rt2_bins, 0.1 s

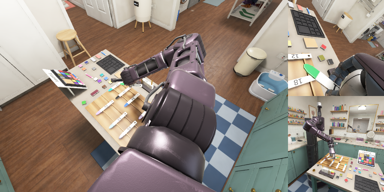R 362 -470 113, 6 0 -100, 33 -94 2, 14, tips 13 25 104, 20 51 105, 5 52 105, -8 34 48, -18 35 43. Base. Head -64 56. Camera 82 -67 707, 24 -50 -83, -90 -44 0

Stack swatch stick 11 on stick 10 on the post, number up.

0 124 117 128 128 128 113 254 128 128 128 128 128 128 128 128 128 128 128 128 128 128 128 128 128 128 128 128
